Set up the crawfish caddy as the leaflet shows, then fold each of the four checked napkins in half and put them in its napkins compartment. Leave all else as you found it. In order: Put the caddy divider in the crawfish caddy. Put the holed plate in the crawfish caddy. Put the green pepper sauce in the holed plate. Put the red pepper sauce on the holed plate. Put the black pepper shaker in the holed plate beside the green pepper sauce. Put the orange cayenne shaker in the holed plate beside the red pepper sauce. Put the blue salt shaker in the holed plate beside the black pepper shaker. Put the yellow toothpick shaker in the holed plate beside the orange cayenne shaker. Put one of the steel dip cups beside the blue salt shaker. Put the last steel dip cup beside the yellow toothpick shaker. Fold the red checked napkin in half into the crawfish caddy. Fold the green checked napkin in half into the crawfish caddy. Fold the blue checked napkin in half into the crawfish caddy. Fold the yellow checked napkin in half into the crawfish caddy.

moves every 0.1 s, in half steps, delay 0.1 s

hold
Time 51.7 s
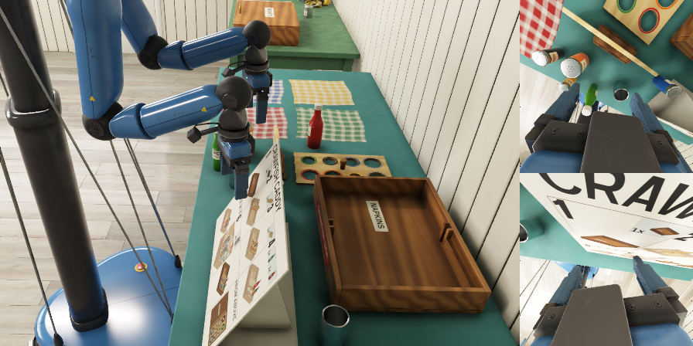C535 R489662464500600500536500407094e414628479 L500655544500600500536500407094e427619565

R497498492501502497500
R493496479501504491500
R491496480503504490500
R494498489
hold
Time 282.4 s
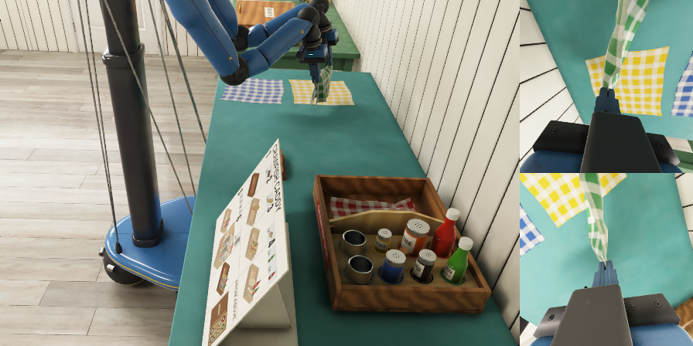C535 R556665636524597507590481462002e483639587 L574664678529596501411527537002e484640670

R478482555501514496500 L501480545499514494500
R478482555503514496500 L501482543499514494500
R478480557503514495500 L499480543500514492500
R478480555501514494500 L497480544500514492500
R478480555501514496500 L497480544499514494500
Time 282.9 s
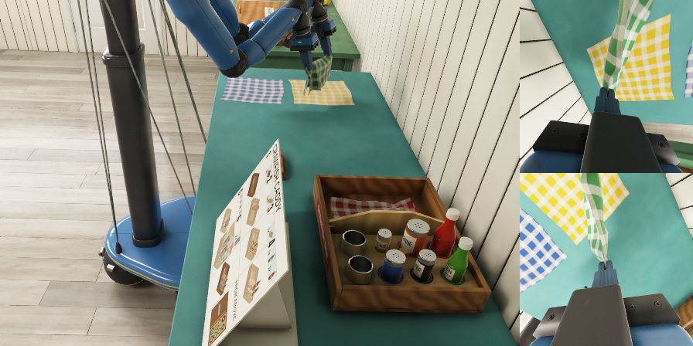C535 R550660651529596504583477450002e482636596 L574659691535594496419532549002e484640676

R478480557501514496500 L499480543499514494500
R479482553501514494500 L500482541499512494500
R483484543501510496500 L497488532499510496500
R490488531500506498500 L497490522500508498500
R495494515500504498500 L500494512500504498500
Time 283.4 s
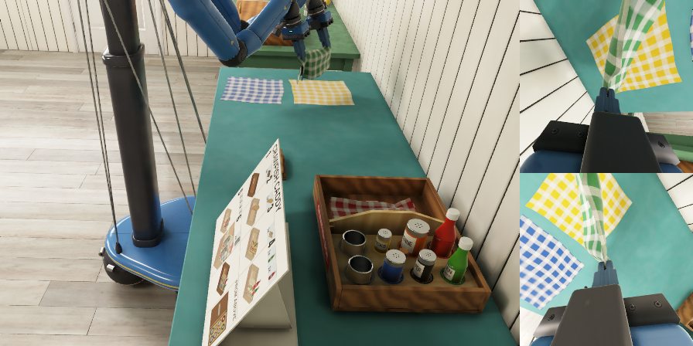C535 R545655665533595501576475440002e481630606 L574655701539592490427537558002e484638683

hold
hold
hold
L500498500
hold
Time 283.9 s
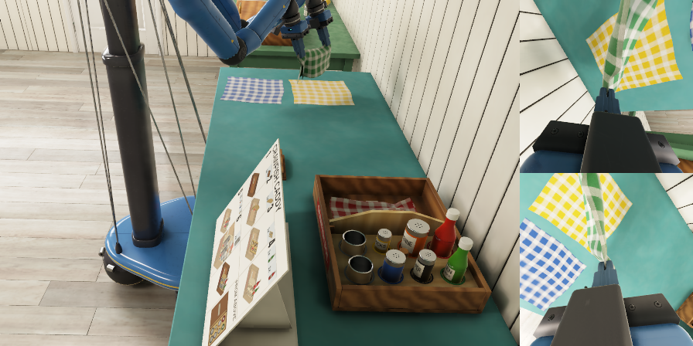C535 R545654666533594501575474439002e480630607 L574654702539591490428537558002e484638684

R498500500
hold
hold
hold
hold
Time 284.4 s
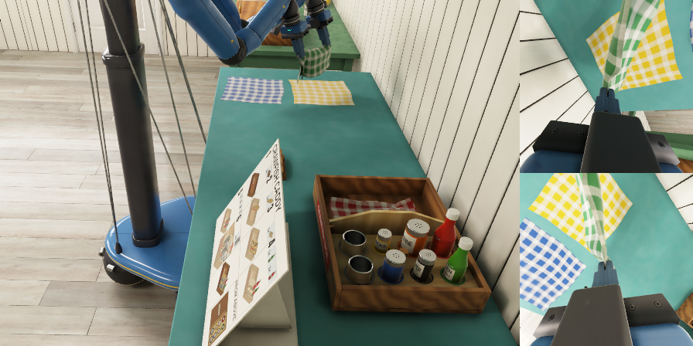C535 R544654666533594501575474439002e480630607 L574654702539591490428537558002e484638684

hold
hold
hold
hold
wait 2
B500496494
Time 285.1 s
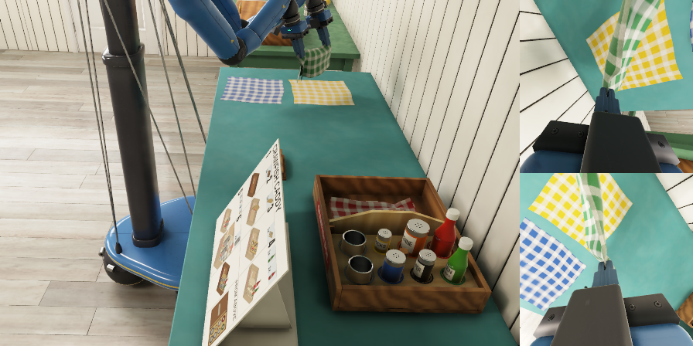C535 R544654666533594501575474439002e480630607 L574654702539591490428537558002e484638684

B501488480
B501477463
B501468450
B501462441
B501461436
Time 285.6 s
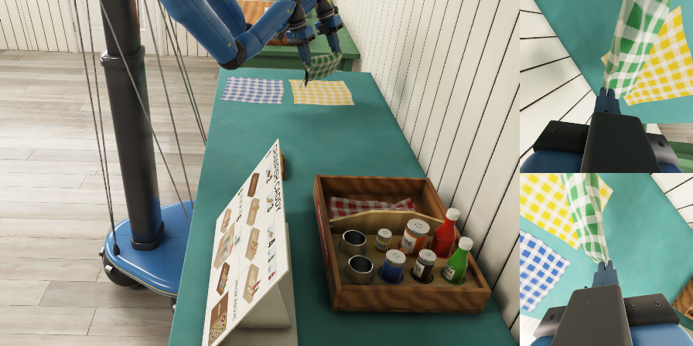C535 R550655645533594497568473432002e480630592 L583654678538591485434538565002e492638668

R496498498 B500462438
B500467447
B500475459
B500486474
B501494488
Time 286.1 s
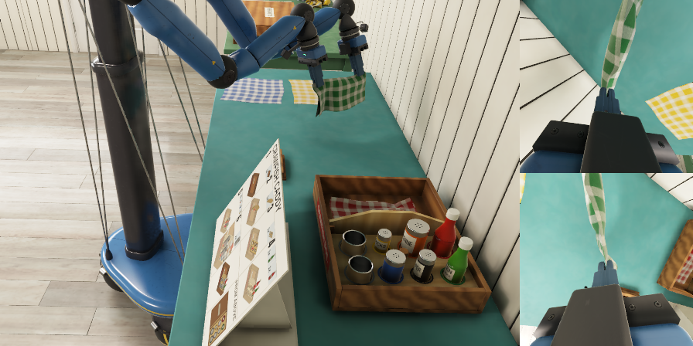C535 R554654596532594491552475419002e475630560 L593654621534592479450537578002e503638632

B504494487
B509486473
B514477457
B518470445
B520467438
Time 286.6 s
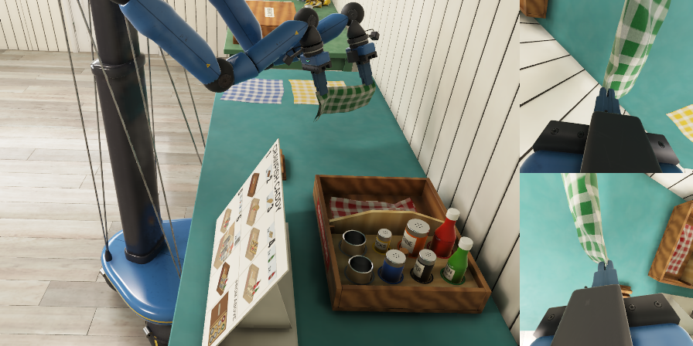C535 R556654578531594486544473414002e473630548 L597654599532591474458538582002e508638616

B520466437
B518469441
B514475450
B510482464
B506490480
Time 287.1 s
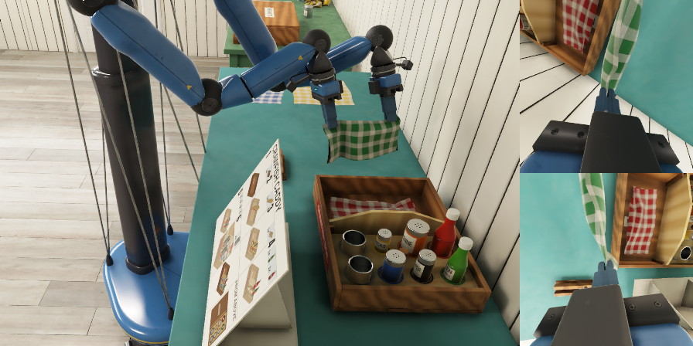C535 R555655524527594481523475406002e468630516 L600654535525592469477537590002e517638575

hold
hold
hold
hold
hold
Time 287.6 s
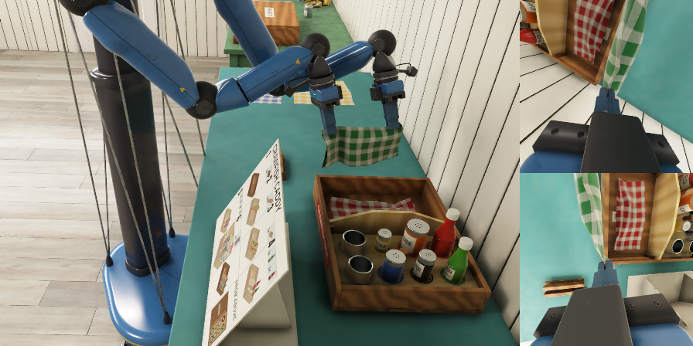C535 R553655518526594480520474406002e466630512 L599654528524591467481537591002e518638569

hold
hold
hold
hold
hold
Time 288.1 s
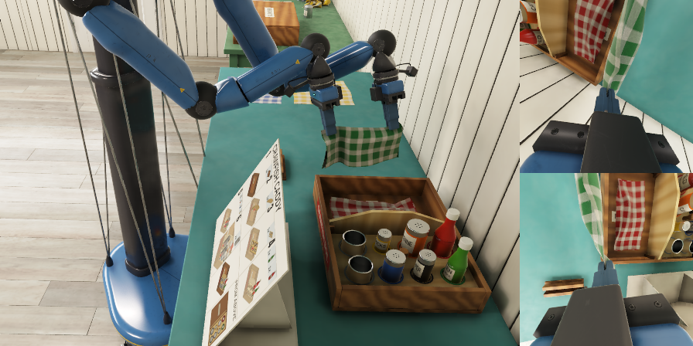C535 R553654518526594480520474405002e466630512 L599654527524591468481537591002e518638569

hold
hold
hold
hold
hold
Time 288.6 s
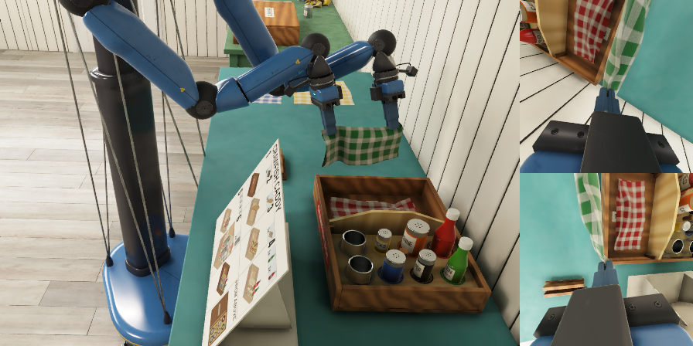C535 R553654518526594480520474406002e466630512 L599654527524591468481537591002e518638569

hold
hold
hold
hold
hold
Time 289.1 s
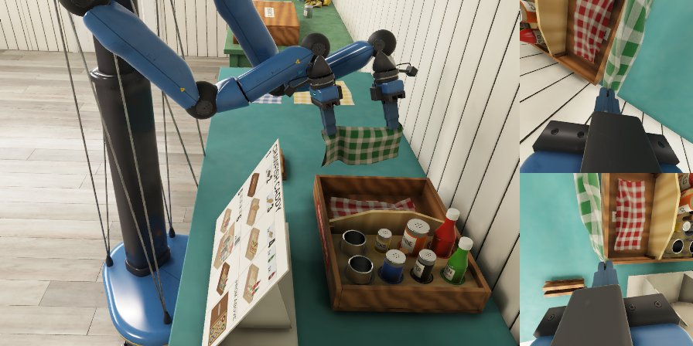C535 R553654518526594480520474406002e466630512 L599654527524591468481537591002e518638569

hold
hold
hold
hold
hold
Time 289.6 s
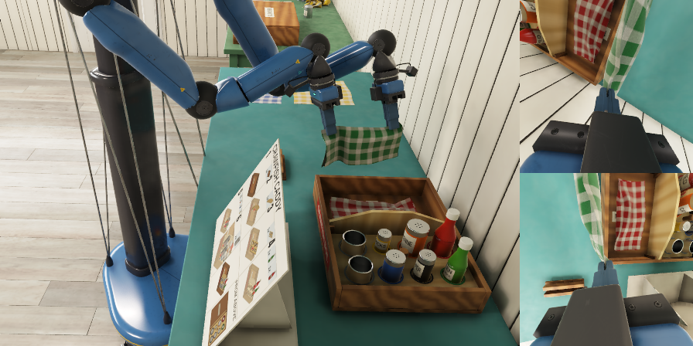C535 R553654518526594480520474406002e466630512 L599654527524591468481537591002e518638569

R503498492500504500500 L502500490500504500500
R504498482499506503500 L506502477500506500500
R508498471497508504500 L509502461498508501500
R513500464496508502500 L511500452497508499500
R514500461498508501500 L512498449497508499500
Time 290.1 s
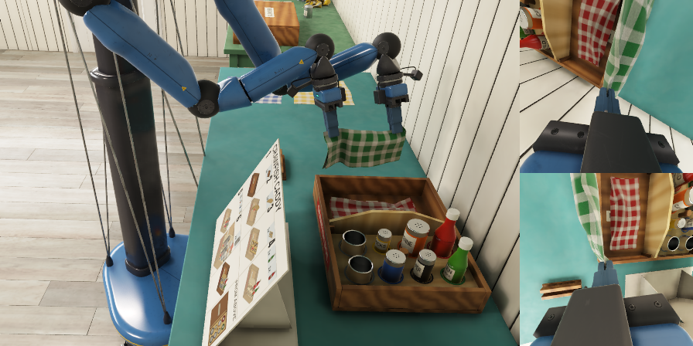C535 R555654513524594477516473405002e468628511 L600654521522591466485538591002e520636567

R512498462497508499500 L512500449498508501500
R512498462497510499500 L512498449498508501500
R512500462498510501500 L510498450497508499500
R511500461496508502500 L510500450497508499500
R511502461496506502500 L512502449497508499500
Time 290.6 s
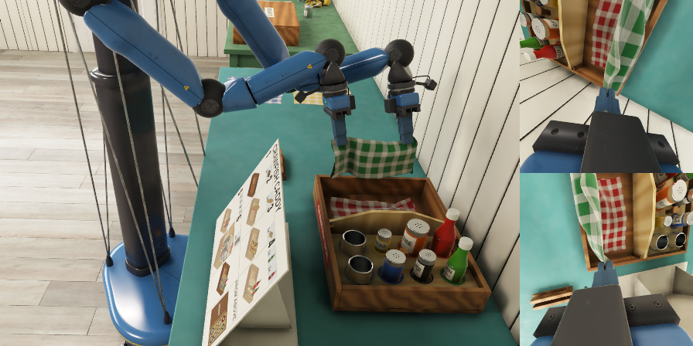C535 R559654502521594473508471405002e471626507 L604654507519591463492539592002e525631561

R511504461498506501500 L509504448497508499500
R510506459498508501500 L507504449497506499500
R508508458496508502500 L506506450497504499500
R505508457496506502500 L506510450497504499500
R504512455497504504500 L504512451496504500500
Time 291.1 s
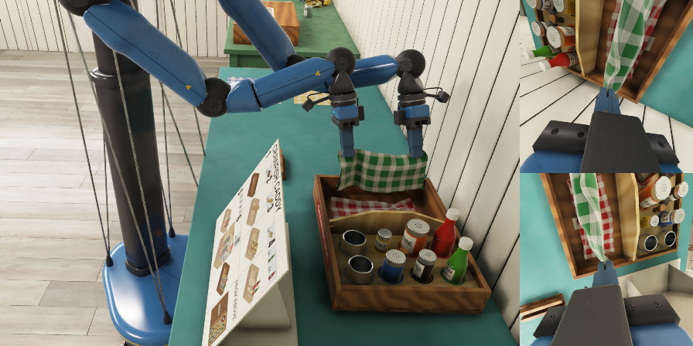C535 R561656491517594470502469405002e474623503 L606656492517590460498541591002e528625554

R503514453497504504500 L502514452496502500500
R501516454497504504500 L501514450495502498500
R500518453497502504500 L499516451
R501518454497502504500 L500518453495500498500
R499518454496502505500 L499520451495500498500
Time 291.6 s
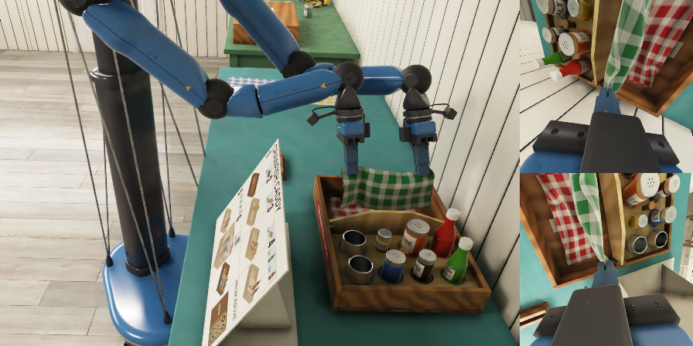C535 R562661478513594467500467406002e476622498 L607661478516588456500545589002e530620548

R499520455496502505500 L500520453495500498500
R499524458497502504500 L499522458
R500534473496502502500 L500532473497500499500
R498542492 L499542494
R499540516497498495500 L499540516502500499500
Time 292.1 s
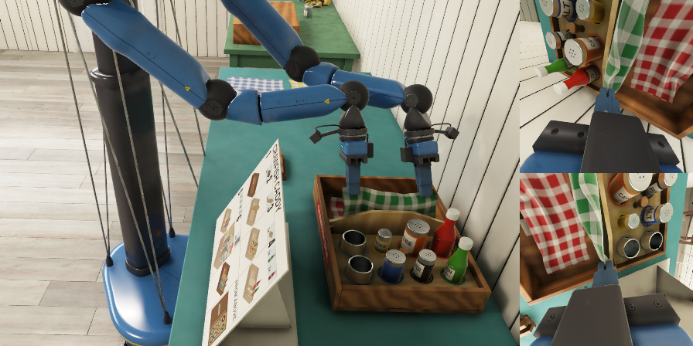C535 R562669467509593464499464407002e477620494 L607669468517587453500548588002e532614542

R500534534500496491500 L500534534504502500500
R500530543502496490500 L500530543505502502500
R499526546502496490500 L499528546506500504500
R499526546503498492500 L498526544507500501500
R501528545505498493500 L500526543507500501500
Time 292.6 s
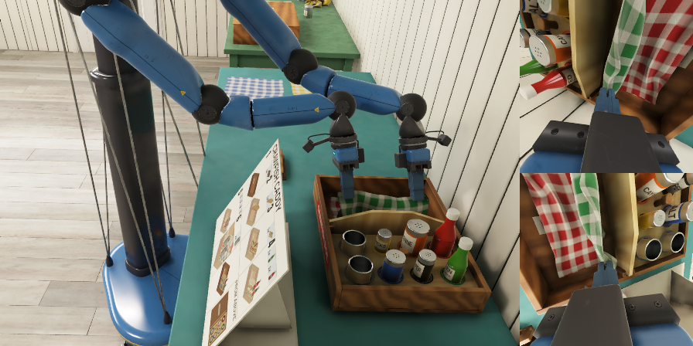C535 R562678477517592464500464407002e473626497 L607678477515589457500544590002e531618546

R500528543507498496500 L501530545505500502500
R501528545508498498500 L501528545504500500500
R501530545507500496500 L498530544504500498500
R500530543507500496500 L500530543504500498500
R499532541508498498500 L499532541504500498500
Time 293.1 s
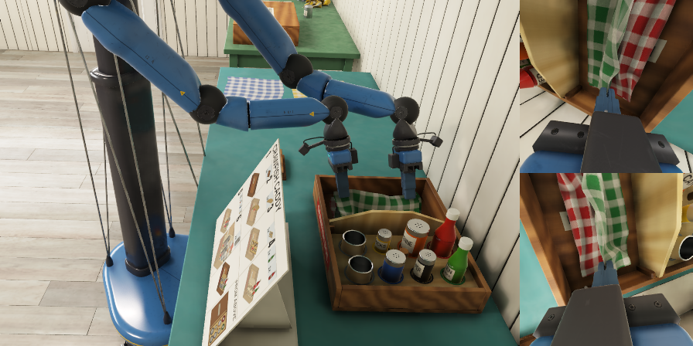C535 R562687490521593470499470405002e470627501 L607687490516591461500540592002e529624552

R499532537 L500534538
R499528530504500498500 L501528529502500499500
R499520521504500498500 L501520520
R498510510 L499510512502498499500
hold
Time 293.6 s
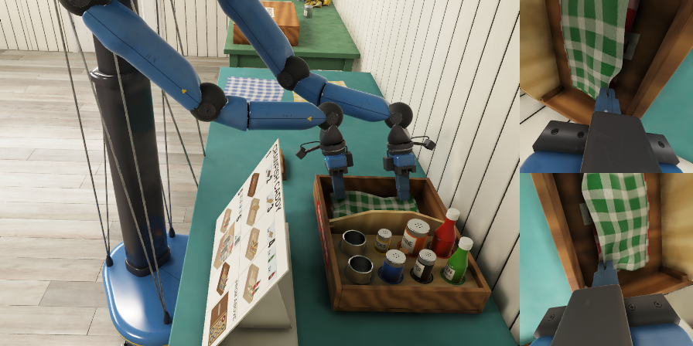C535 R562694498522594474499474403002e470627504 L607694498516591463500538593002e527627556

hold
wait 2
L500500500
R502498499
hold
hold
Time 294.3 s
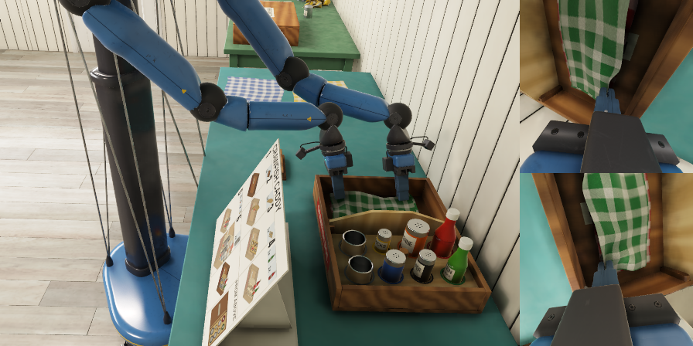C535 R562694498522594475499474403002e470627504 L607694498517591463500537593002e527628556

hold
R500500500500500500516 L500498500500502500516
hold
L498500501500500500500
hold
hold
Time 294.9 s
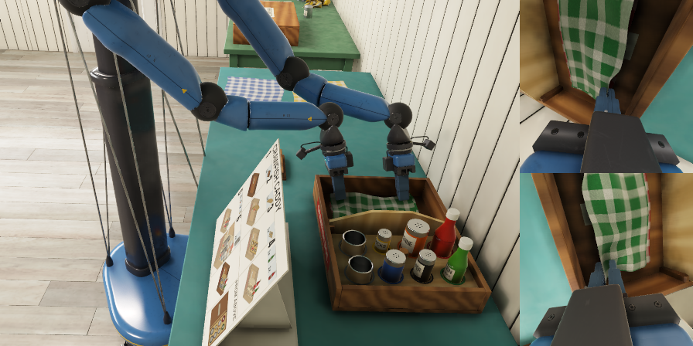C535 R562694498522594475499474403018e471627504 L607694498517591463501538593006e527628556

hold
hold
hold
R498488505502500499500 L502486504
R497474511 L505472509
R496458518502500499500 L504458516
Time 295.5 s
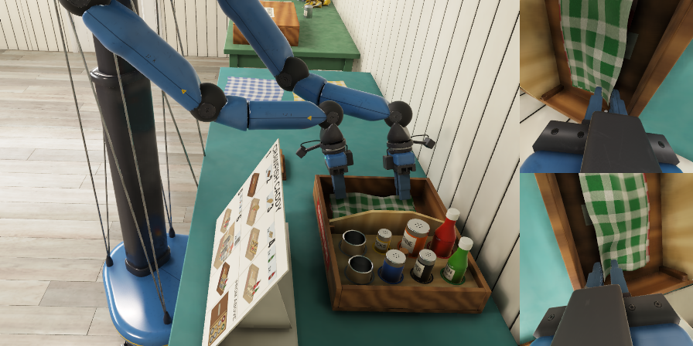C535 R562692499522594475499475403018e470627504 L607692499517591463501538593018e527628556

R496448522504498500500 L500448522502498499500
R490448525504496500500 L495448530502496499500
R486454525504494503500 L491454534503494501500
R480462526505492504500 L483462540505492502500
R477468525505488504500 L476468546505488502500
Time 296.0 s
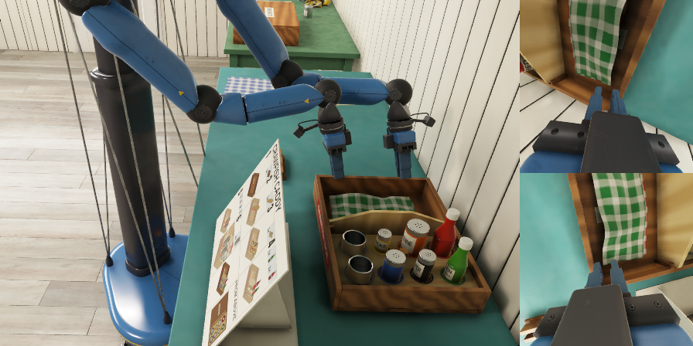C535 R560679505523595480503478402018e468630506 L606679506518592465497536593018e524632560

R474472524504486503500 L471474549506486504500
R474474527505486504500 L470474547506486504500
R473476527505486504500 L471474549508486503500
R475476526505486504500 L471476549509486504500
R476476524503488505500 L471476549507486505500
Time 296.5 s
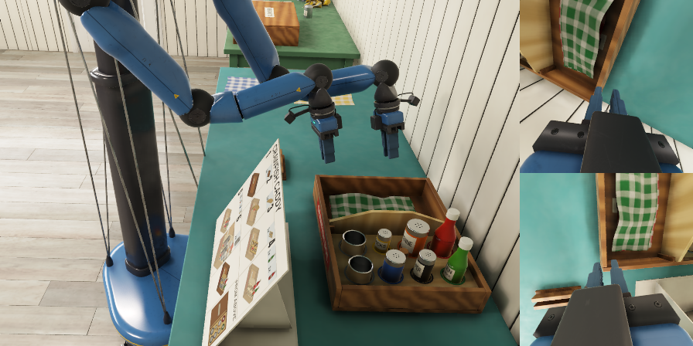C535 R552672512522597487517483403018e463633507 L598671520521594474484529594018e516638565

R479474524503488505500 L472476546506488504500
R481480521504488503500 L477482539506490504500
R485486514502492504500 L482488527504492503500
R492492506 L491492514503496501500
hold
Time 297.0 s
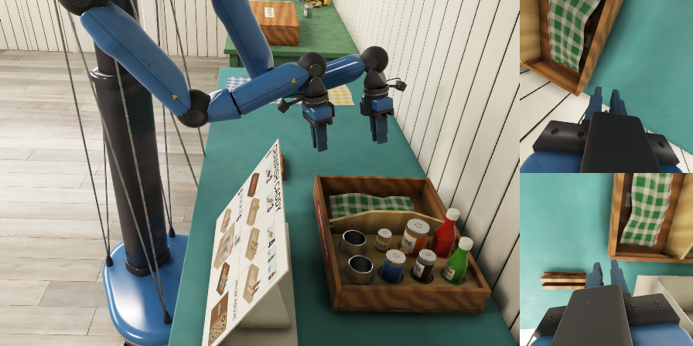C535 R547666518519598491527486405018e462634508 L592666530520596480474525593018e512641569

R500500500
hold
hold
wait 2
L500500500
B498502507
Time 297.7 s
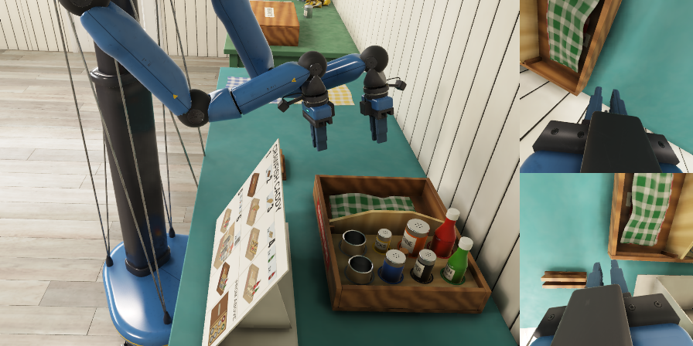C535 R547666518519598491527486405018e462634508 L592666530520596481474524593018e512641569

B496505521
B493508535
B489512547
B486515558
B485516565
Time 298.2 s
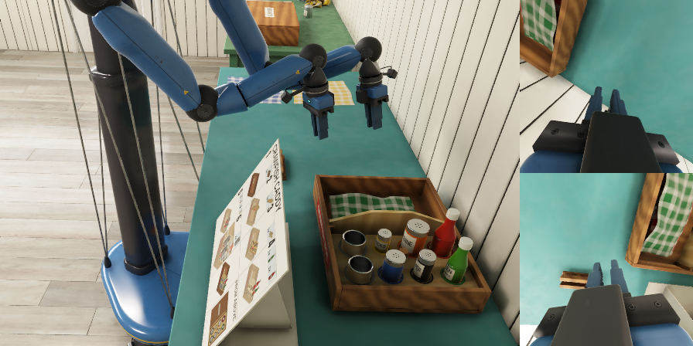C535 R550666539520598494538486409018e466634517 L593666557522596484462524590018e509641582

B485516569
B485516570
B485515567
B486514561
B488513553
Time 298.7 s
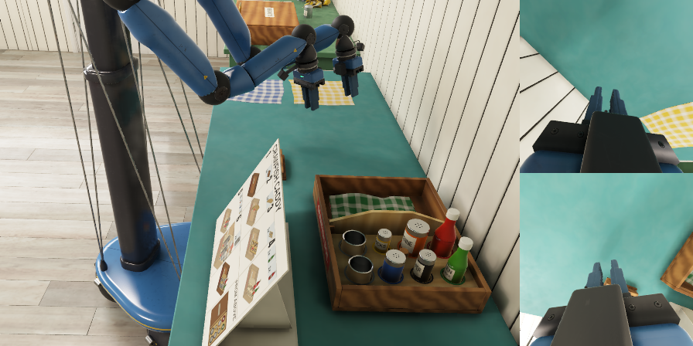C535 R547666585521598498561486422018e471634541 L584666613526596490441524577018e496641616

B491510542
B494507529
R502500496502500500500 B498503514
B500502508
B501505516
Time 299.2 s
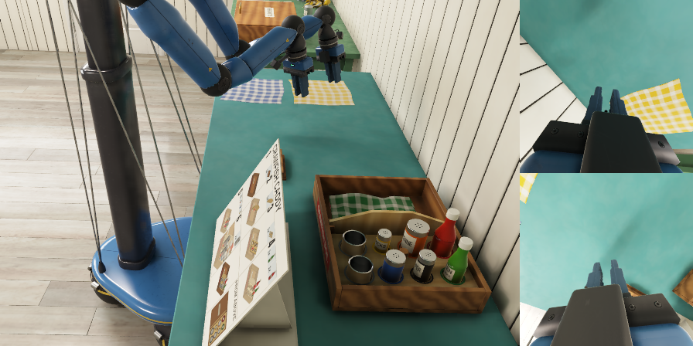C535 R541666605521598501569486430018e471634555 L575666637527596493432525569018e486641632

B501509530
B502513543
R497500510 B502517554
B502519563
B502520568
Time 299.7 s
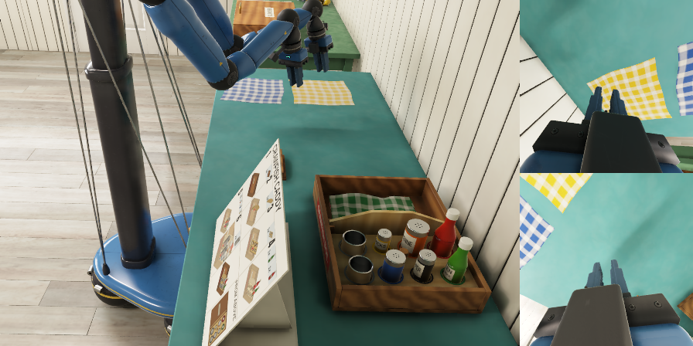C535 R537666630520598505580486441018e475634567 L565666668528596498422524558018e479641646

B502520570
B502520568
B502518563
B502516556
B501513545
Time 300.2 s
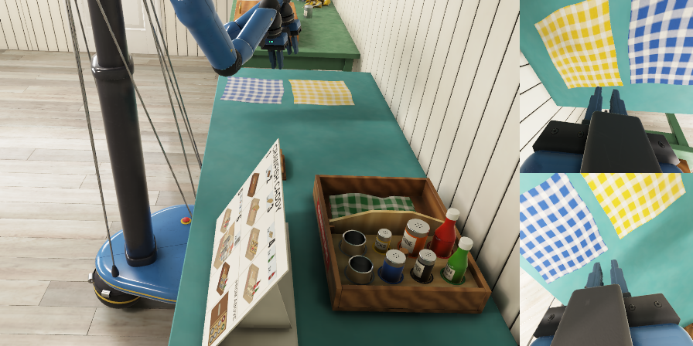C535 R521666670519598510592486464018e477634594 L538666713528596504410524536018e461641671

B501510532
B501505518
hold
hold
hold
